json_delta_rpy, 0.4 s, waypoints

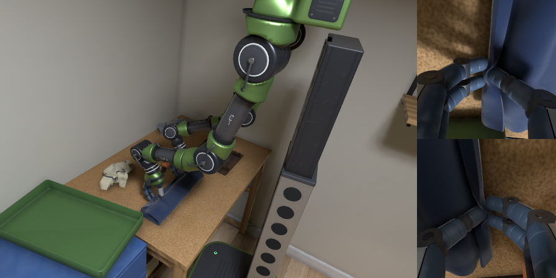R 404 -49 37, 3 -1 -100, 99 -13 3, 0, tips 0 -9 144, 12 7 146, -12 7 146. L 429 157 38, 4 0 -100, -99 14 -4, 0, tips 0 10 144, 12 -7 145, -12 -7 146. Base. Camera -36 956 939, 25 -81 -52, -92 -37 13

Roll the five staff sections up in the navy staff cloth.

{"right": {"position": {"x": 26.6, "y": -3.4, "z": -9.4}, "rotation": {"roll": 0.1, "pitch": -1.1, "yaw": 0.0}, "grip": 0.21, "thumb": {"thumb_x": 0.0, "thumb_y": -12.8, "thumb_z": 1.5}, "index": {"index_x": 0.0, "index_y": 12.7, "index_z": 0.6}, "middle": {"middle_x": 0.0, "middle_y": 13.9, "middle_z": 0.6}}, "left": {"position": {"x": 26.1, "y": -4.2, "z": -9.0}, "rotation": {"roll": -0.2, "pitch": -0.4, "yaw": 0.0}, "grip": 0.20, "thumb": {"thumb_x": 0.0, "thumb_y": 13.0, "thumb_z": 2.0}, "index": {"index_x": 0.0, "index_y": -12.5, "index_z": 1.0}, "middle": {"middle_x": 0.0, "middle_y": -13.6, "middle_z": 0.9}}, "base": {"forward": -0.1, "left": 0.0, "turn_left": 0.0}}
